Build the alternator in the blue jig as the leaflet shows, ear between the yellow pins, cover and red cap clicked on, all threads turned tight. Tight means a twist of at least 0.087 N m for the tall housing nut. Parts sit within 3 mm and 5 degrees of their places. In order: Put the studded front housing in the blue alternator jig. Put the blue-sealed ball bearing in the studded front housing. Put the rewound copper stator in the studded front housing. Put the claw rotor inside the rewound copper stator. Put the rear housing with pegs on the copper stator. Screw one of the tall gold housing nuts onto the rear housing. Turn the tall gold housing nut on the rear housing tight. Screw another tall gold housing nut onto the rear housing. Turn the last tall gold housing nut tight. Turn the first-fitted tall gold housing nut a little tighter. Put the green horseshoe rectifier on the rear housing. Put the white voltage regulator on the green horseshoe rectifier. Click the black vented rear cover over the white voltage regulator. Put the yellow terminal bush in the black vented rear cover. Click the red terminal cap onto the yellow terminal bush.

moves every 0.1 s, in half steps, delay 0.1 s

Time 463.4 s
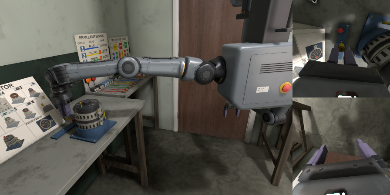C522 R667678550500600500400500495094e680629461 L389592434499600500593501464021e476533429

L533408480501492498500
L549416469501488498500
L559422461500486500500
L566432458498484499500
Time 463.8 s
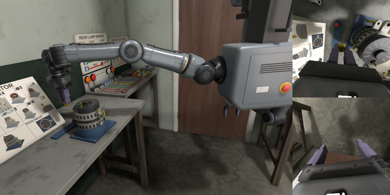C522 R667678550500600500400500495094e680629461 L395571430499600501595501469021e482514427

L573446453499482497500
L579462452501482498500
L573480453501484498500
L563494459501486498500
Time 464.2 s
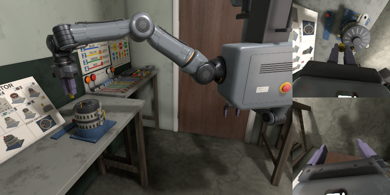C522 R667678550500600500400500495094e680629461 L411559420499600500598501482021e494494429

L541506476499490497500
L518512490
L505510496500498500500
hold
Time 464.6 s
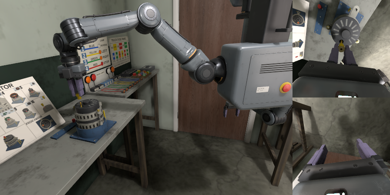C522 R667678550500600500400500495094e680629461 L420559414500600500599500489021e499488434

hold
hold
hold
L500504500
L500510500498502499500
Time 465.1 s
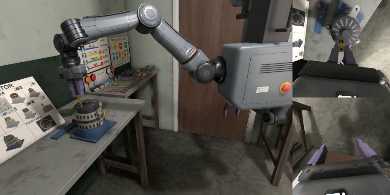C522 R667678550500600500400500495094e680629461 L420560413499600501599501490021e499488434

L500516500
L500520500500500500500
L498524499
L498526499
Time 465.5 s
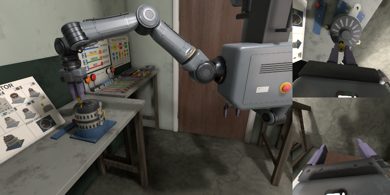C522 R667678550500600500400500495094e680629461 L420563413500600500599500489021e498489435

L500528500
L502528501
L500526500
L500522500
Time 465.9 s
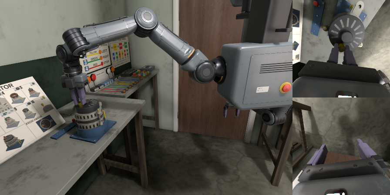C522 R667678550500600500400500495094e680629461 L420570413500600500599500489021e496491438

L500512500
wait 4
L500500500500500500510
L500500500500500500507
hold
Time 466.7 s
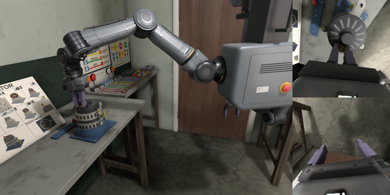C522 R667678550500600500400500495094e680629461 L420572413500600500599500489021e495492439

hold
hold
hold
hold
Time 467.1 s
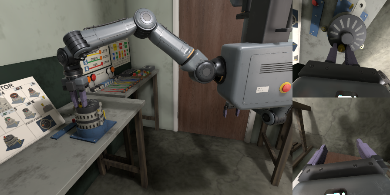C522 R667678550500600500400500495094e680629461 L420572413500600500599500489028e495492439

hold
L499486502
L496468502500498500500
L487456513500490500500
L475456525500480500500
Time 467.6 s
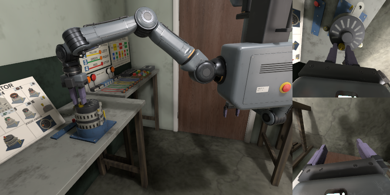C522 R667678550500600500400500495094e680629461 L419567414500600500600500491028e496491438

L465472537500472500500
L457492547500468500503
L454502549500466500500
L454506549500464500500
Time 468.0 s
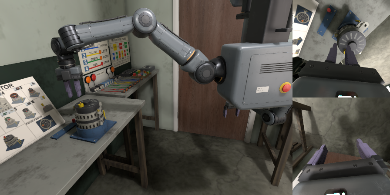C522 R667678550500600500400500495094e680629461 L411562423500600500599500512028e495492433

L454522549500464500500
L454542549500466500500
L456564546499466502500
L460578543501468503500
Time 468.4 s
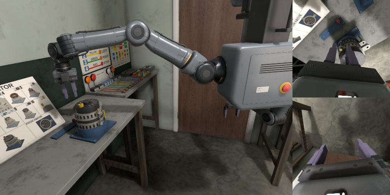C522 R667678550500600500400500495094e680629461 L401569434501600500592499539031e488501433

L461586542501470503500
L463588538499472502500
L470586531500478500500
L478580521502486501500
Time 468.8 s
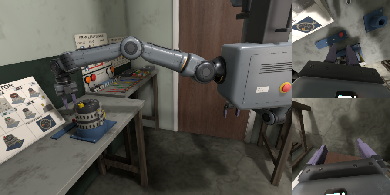C522 R667678550500600500400500495094e680629461 L393587443501600500581500559031e481516437

L489560510501494503500
L496536502499498502500
L497516501
hold
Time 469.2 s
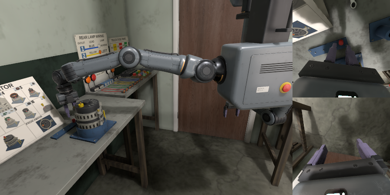C522 R667678550500600500400500495094e680629461 L391599445500600500578500563031e478525438

L500500500
hold
hold
hold
L496506502
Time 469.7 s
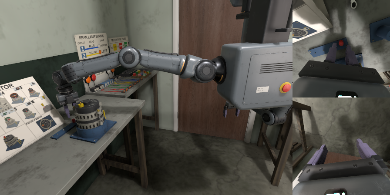C522 R667678550500600500400500495094e680629461 L391599445500600500578500563031e478526438

L495516504
L499528502
L500534500
L500528500
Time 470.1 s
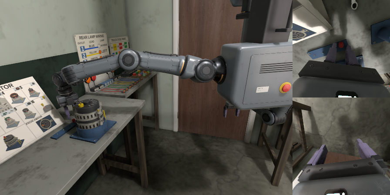C522 R667678550500600500400500495094e680629461 L390602445500600500578500563031e477528438

L500520500
hold
hold
hold
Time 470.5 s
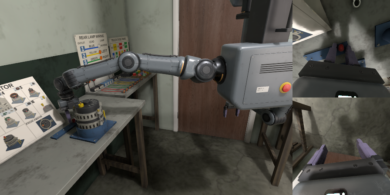C522 R667678550500600500400500495094e680629461 L390607445500600500578500563031e477531439

L500500500500500500469
hold
hold
hold
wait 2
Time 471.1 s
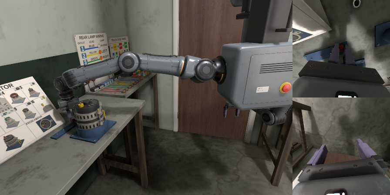C522 R667678550500600500400500495094e680629461 L390607445500600500578500563016e477531439

hold
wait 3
L500484500
L500462500
L500432500
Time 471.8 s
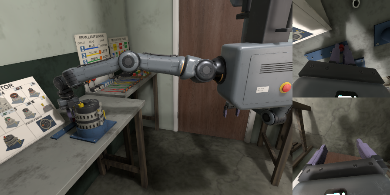C522 R667678550500600500400500495094e680629461 L390604445500600500578500563016e477530439

L502410497
L514400485
L528406470
L542414455
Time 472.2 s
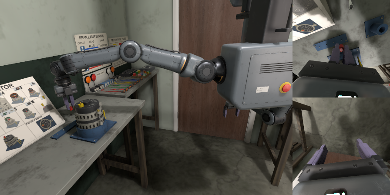C522 R667678550500600500400500495094e680629461 L392585443499600500578500562016e480519437

L551422447
L555424445
L556430443
L563444435
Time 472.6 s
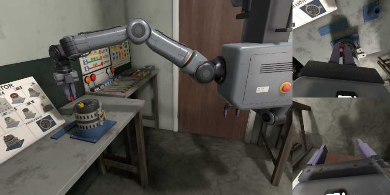C522 R667678550500600500400500495094e680629461 L403567431499600500578501563016e489499434

L568462431
L563482435
L552496445
L531506468
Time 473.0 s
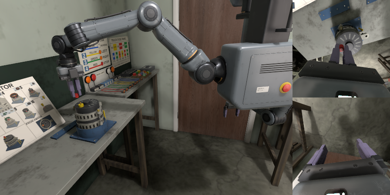C522 R667678550500600500400500495094e680629461 L417561417500600500578500563016e501486432

L513508487
L505508496
hold
hold
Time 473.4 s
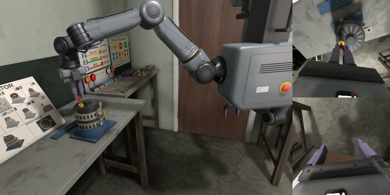C522 R667678550500600500400500495094e680629461 L420562414500600500578500563016e503484432

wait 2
L499504502
L499508502
L500516500
L501522498
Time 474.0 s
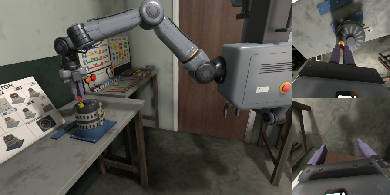C522 R667678550500600500400500495094e680629461 L420563414500600500578500563016e503484433

L500522500
L500518500
L500516500
L500514500
